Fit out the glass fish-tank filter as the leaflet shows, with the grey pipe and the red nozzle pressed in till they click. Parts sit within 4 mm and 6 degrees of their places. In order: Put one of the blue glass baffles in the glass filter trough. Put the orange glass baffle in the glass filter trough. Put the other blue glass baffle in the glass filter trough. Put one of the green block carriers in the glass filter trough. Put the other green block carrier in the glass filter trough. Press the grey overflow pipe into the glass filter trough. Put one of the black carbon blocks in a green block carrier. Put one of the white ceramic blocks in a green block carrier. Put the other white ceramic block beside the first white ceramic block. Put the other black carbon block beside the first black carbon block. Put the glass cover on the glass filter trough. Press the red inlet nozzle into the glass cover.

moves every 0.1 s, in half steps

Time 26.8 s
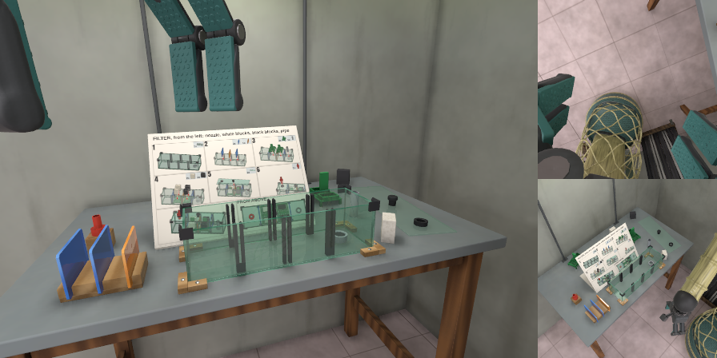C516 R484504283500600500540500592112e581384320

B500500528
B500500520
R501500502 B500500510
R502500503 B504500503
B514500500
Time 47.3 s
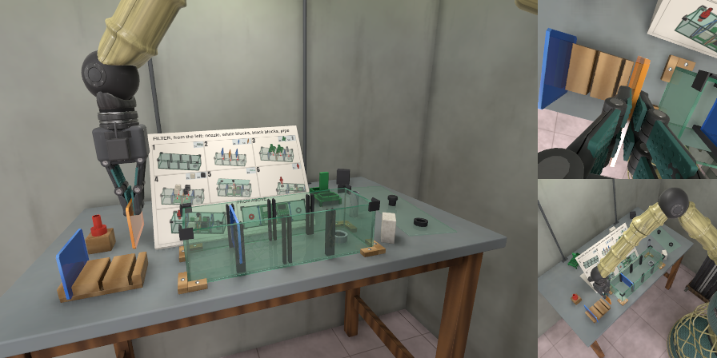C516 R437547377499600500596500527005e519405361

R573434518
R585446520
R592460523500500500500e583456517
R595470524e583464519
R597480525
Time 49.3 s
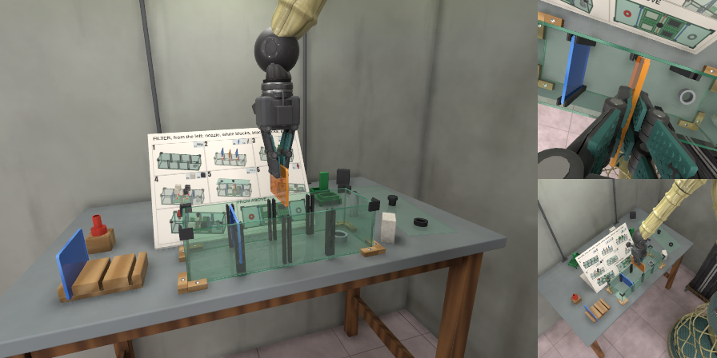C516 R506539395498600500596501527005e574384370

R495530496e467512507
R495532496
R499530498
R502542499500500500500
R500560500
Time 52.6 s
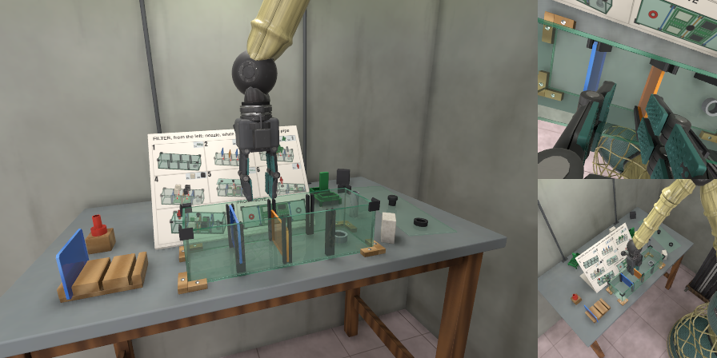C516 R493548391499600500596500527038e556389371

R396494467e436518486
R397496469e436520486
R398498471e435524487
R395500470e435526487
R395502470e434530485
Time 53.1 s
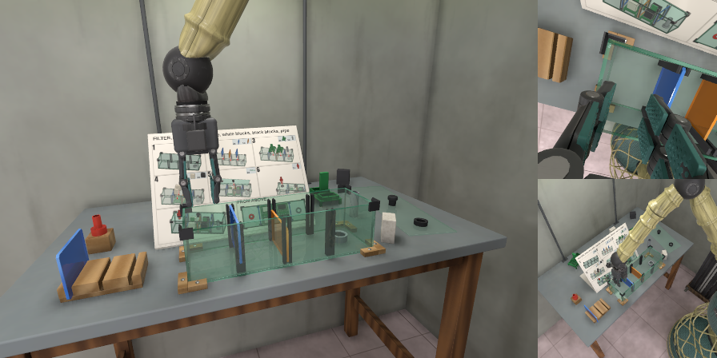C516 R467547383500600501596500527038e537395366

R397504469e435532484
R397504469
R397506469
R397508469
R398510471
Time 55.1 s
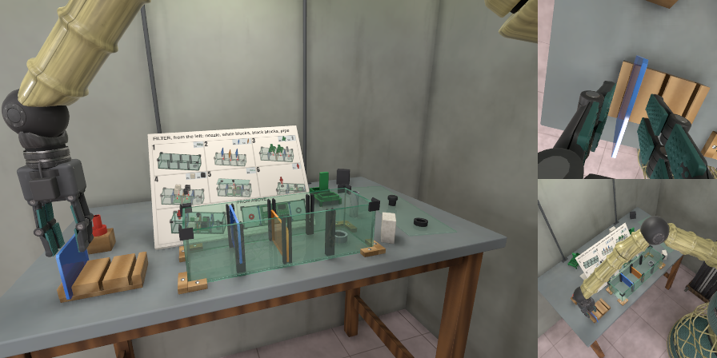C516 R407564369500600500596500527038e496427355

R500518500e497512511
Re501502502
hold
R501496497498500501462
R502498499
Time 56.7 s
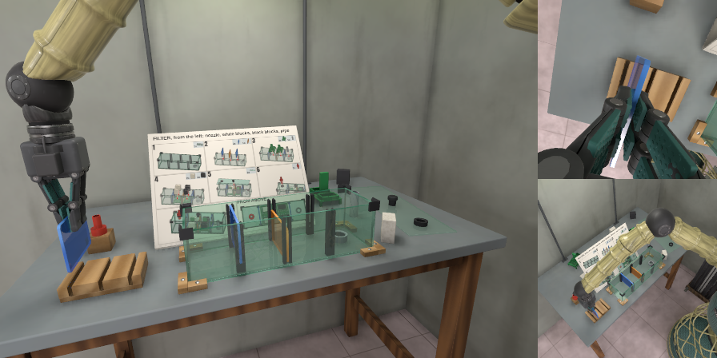C516 R411550370499600500596501527005e504417357

R584438521
R596452526e578438520
R600460526e580444523
R603468526e578450520
R603474526e577454518
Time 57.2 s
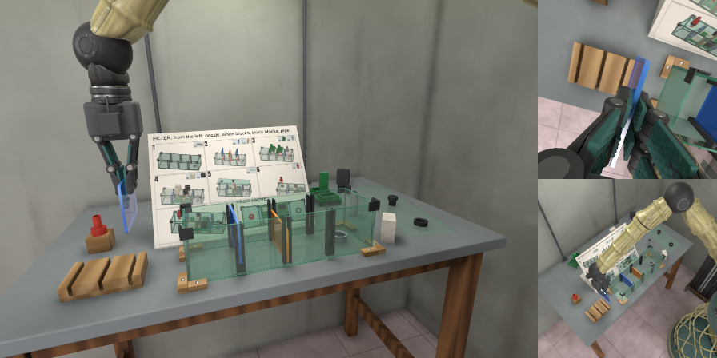C516 R437538377499600500596501527005e526400362

R604478528e579458517
R605480527e580462514
R607484526501500497500e580466514
R606486529
R606488529
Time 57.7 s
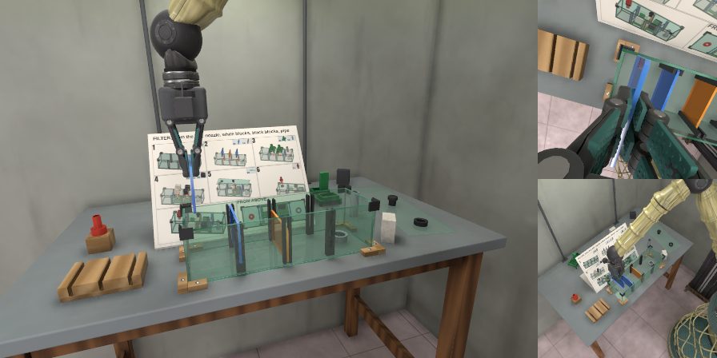C516 R466533384499600500596501527005e549390366

R608490528
R607492526e581478509
R605494527e582482510
R605496527e580484507
R608498528e581486504
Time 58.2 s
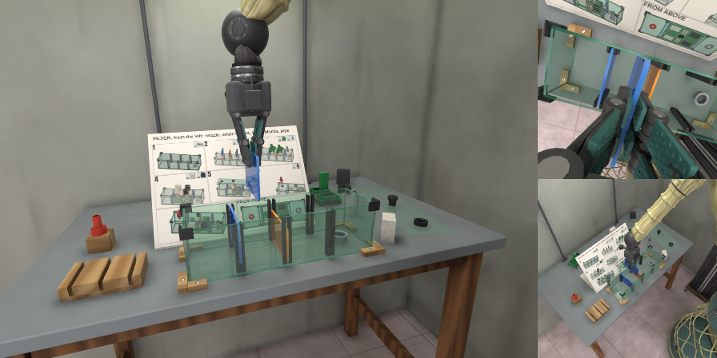C516 R495531392499600499596501527005e572384369

R608500528e579488501
R605504527e561486486
R603510526e515474450
R595512524e481470435
R569514516e482484460
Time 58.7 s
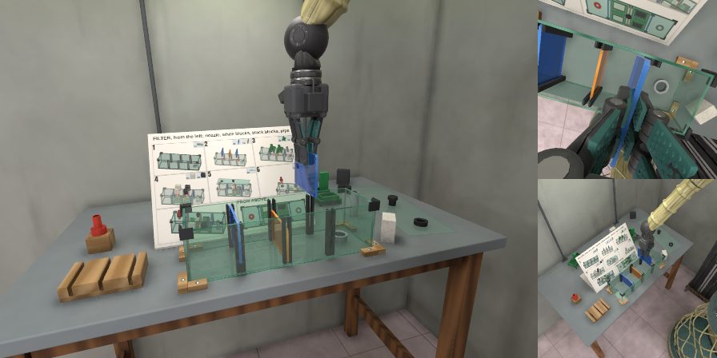C516 R524533399499600499596501527005e584378362

R545518511
R524514509
hold
hold
hold
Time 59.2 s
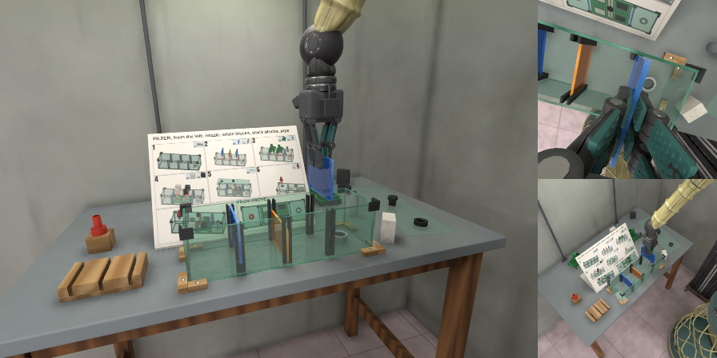C516 R530536401500600500596500527005e584378361

hold
hold
R500514500
R499528498
R499530498
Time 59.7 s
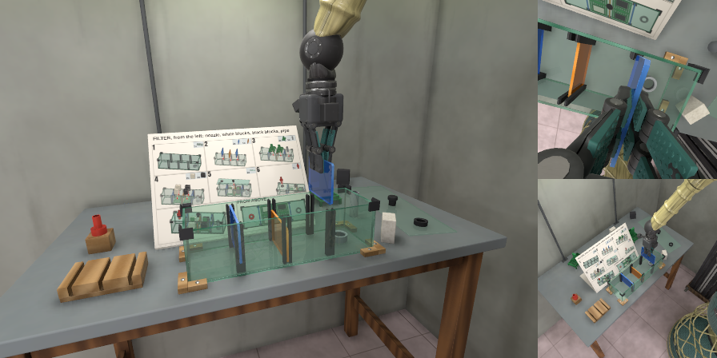C516 R530539401500600500596500527005e581379363

R500526500
R501534497502500499500
R501546497
R497558499500500500500
R498564501
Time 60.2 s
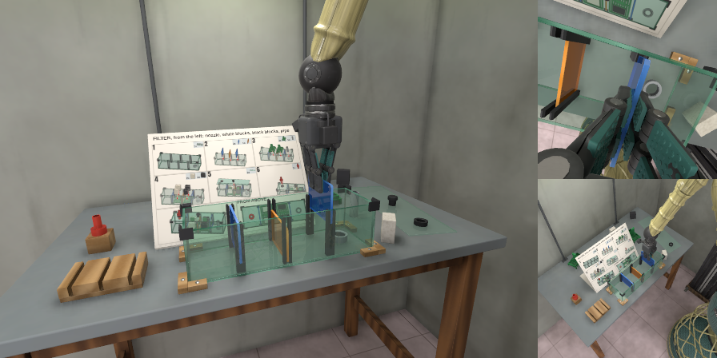C516 R530549401501600500596499527005e570384369

R500560500
R499548498
R499532498
R499520498
R499510498
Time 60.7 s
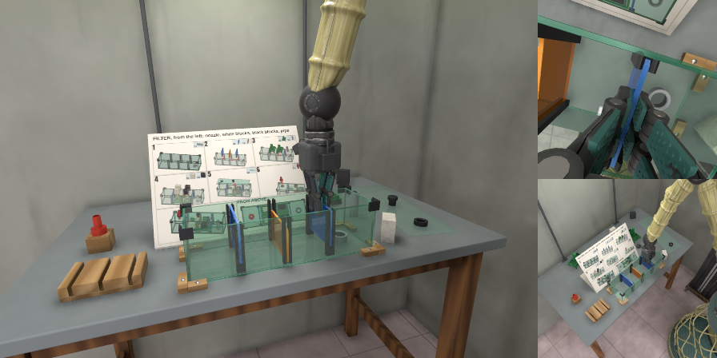C516 R530563401501600500596499527005e559392376

hold
hold
R499502498500500500512
hold
hold
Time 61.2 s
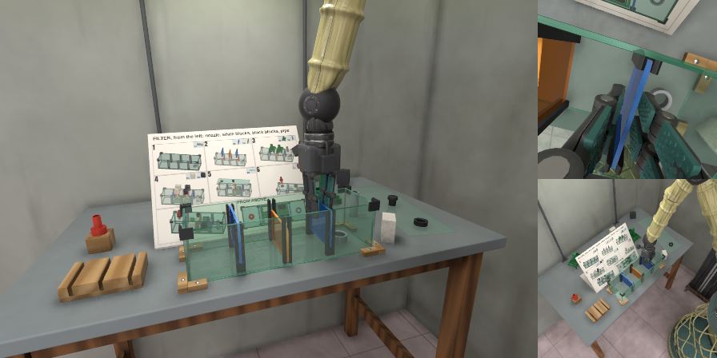C516 R529564401501600500596499527018e559392377

hold
R502498499
hold
hold
hold
R500470500
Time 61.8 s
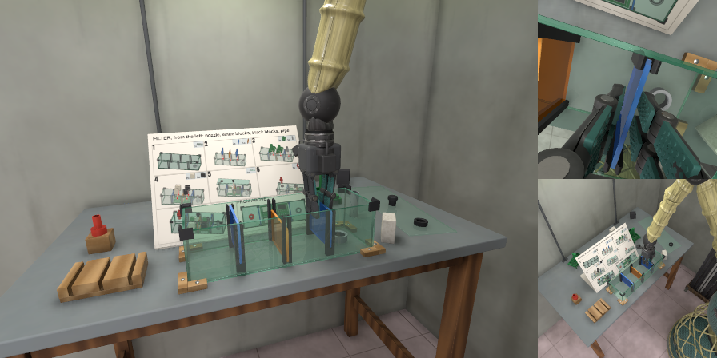C516 R530564401501600500596499527018e559392377

R500444500500500500538e550466471
R501440497500496500500e555466471
R503450501500492500500e550474478
R504462519500480500500e551486496
R507474535500470500500e558498517
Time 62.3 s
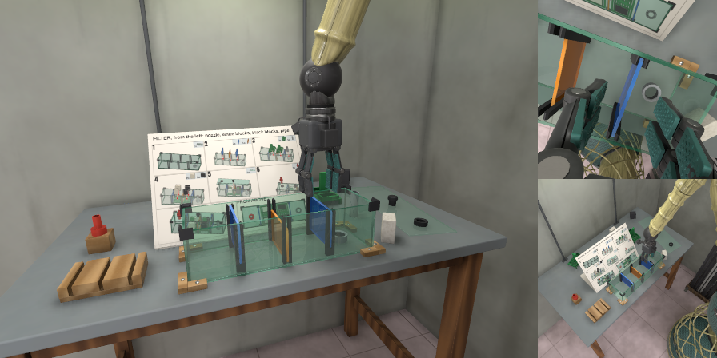C516 R530550402500600500594500535056e573385371

R513480550500464500500e565510532
R516482560500462500500e567516540
R516484567500462500500e559518538
R517488573502464499500e536518530
R517490578502464499500e514514520
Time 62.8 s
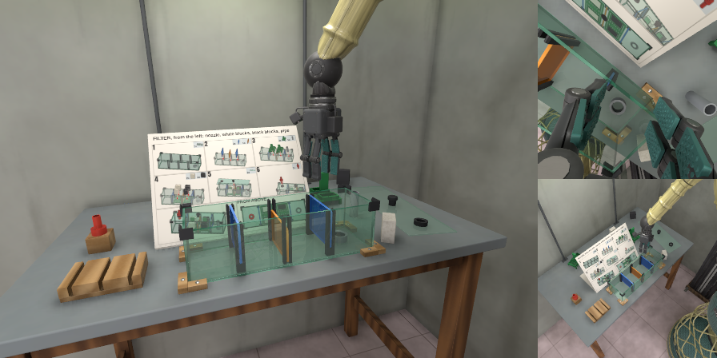C516 R534546420500600500576500565056e590388381

R516492581500462500500e497512515
R519494581500462500500e490512515
R520496583502462499500e487514517
R520498583502462499500e483516519
R518500584502462499500e480518521
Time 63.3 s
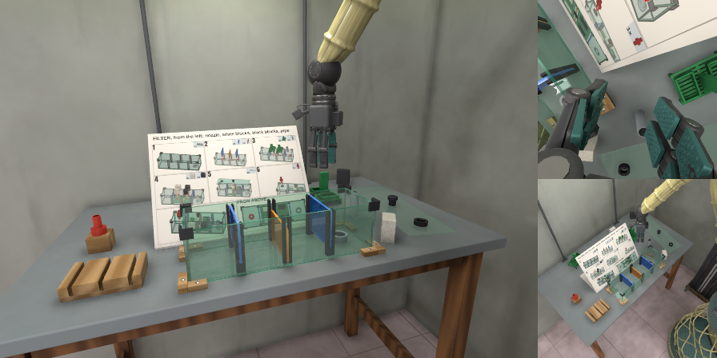C516 R539545443500600499547501588056e589393386

R519502581502462499500e477520525
R518504580500462500500e481522527
R518506580500462500500e494528534
R519508577503462501500e502532536
R519514572503462501500e516536539
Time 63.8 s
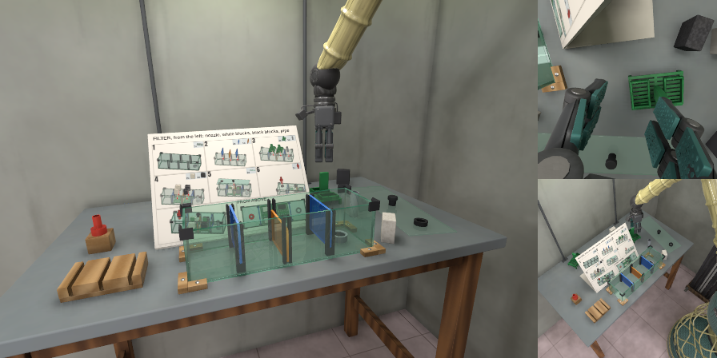C516 R545546466500600499512501599056e587400395

R515516565502464499500e514540540
R512522558500464500500e505536536
R510526545500466500500e507534533
R506526527503474501500
R503520510503482501500
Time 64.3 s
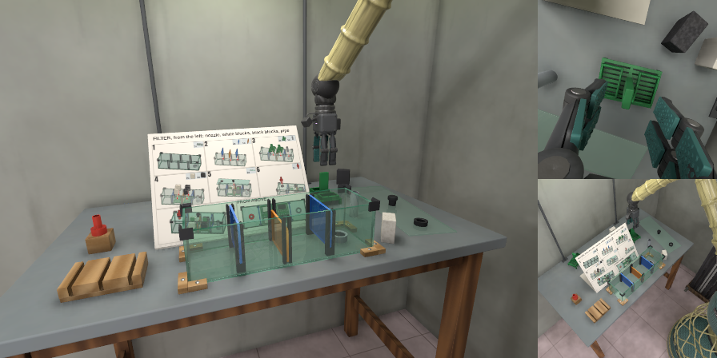C516 R548553480500600499480501598056e590410405

R500508500
R499500498502498499500
R498496497
hold
hold
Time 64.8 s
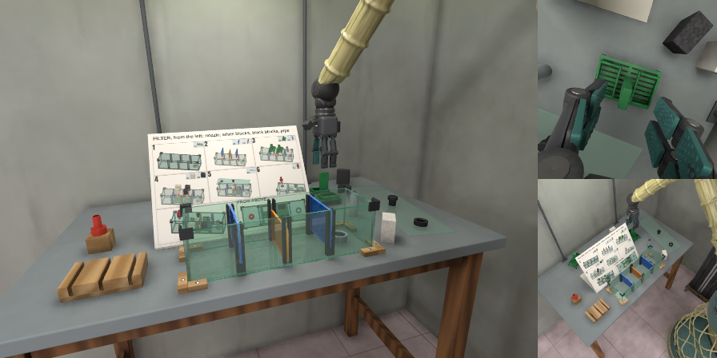C516 R548555481500600500476500597056e590411406

hold
R501498497
R501498497
hold
hold
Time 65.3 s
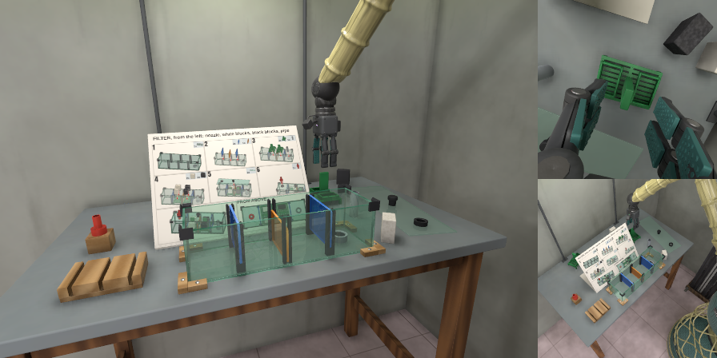C516 R548554480500600500476500597056e590411406

hold
hold
R498516497
R497534495
R498546497500498500500
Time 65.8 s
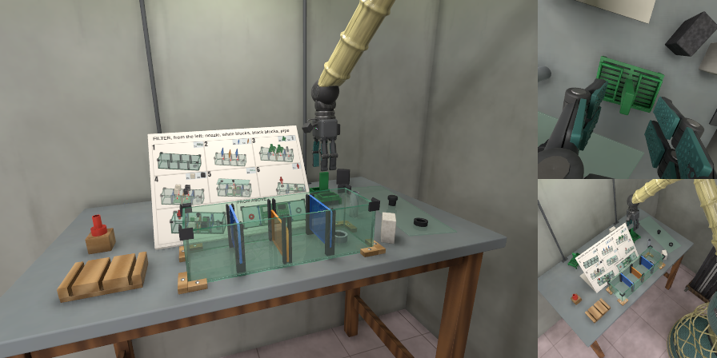C516 R548558480500600500476500597056e589413408

R501550497
R501542497
R499528498
R498514497
R500502496
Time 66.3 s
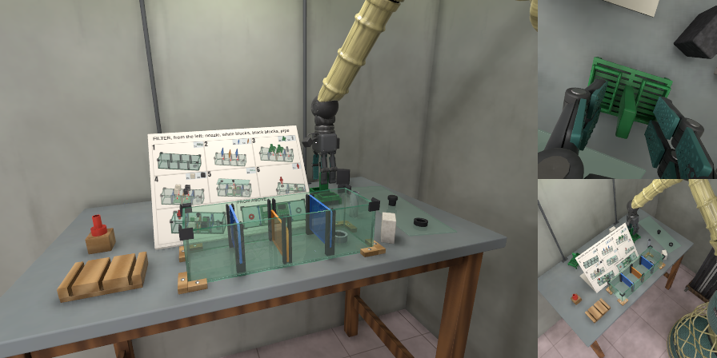C516 R548568480500600500475500597056e587418411

hold
R500496496501500502460
R498498497500500500460
R499498498500500500460
R500498500500500500470
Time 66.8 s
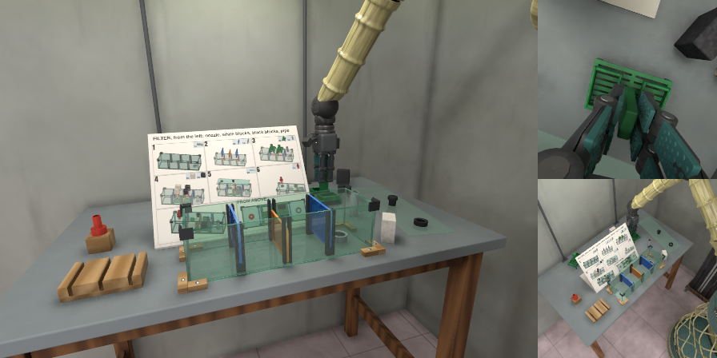C516 R547568479500600500475500597012e587418411

hold
hold
hold
hold
hold
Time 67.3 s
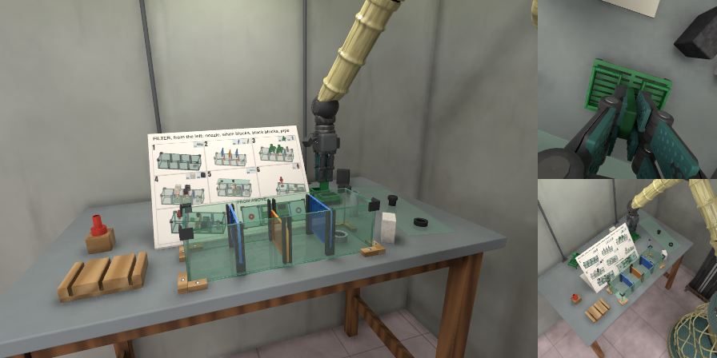C516 R548568480500600500475500597011e588418412

R499474498
R501448497
R500424496
R500412488
R501404474e489438444
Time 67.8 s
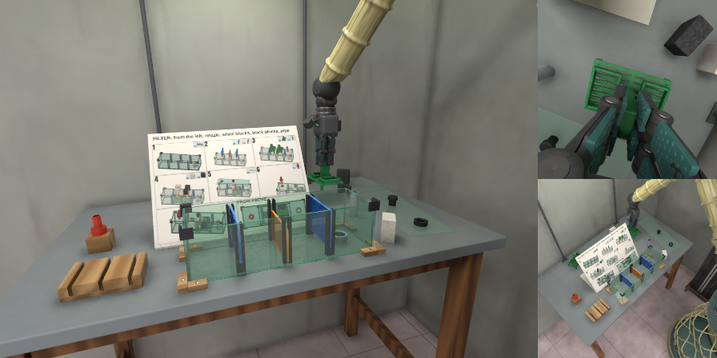C516 R548551479499600500476500597011e591409405

R502406455e458428427
R502414435e444430419
R500426419e446438418
R497438407e452448421
R495452404499498498500e464458429
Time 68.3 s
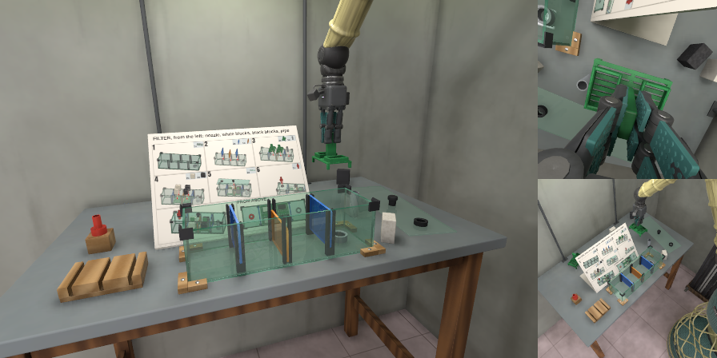C516 R549531459500600501475499597011e578388378

R493466403e477466435
R488478407e467470434
R483488415e466472432
R476496414e479474436
R467494406498498501500e483478438
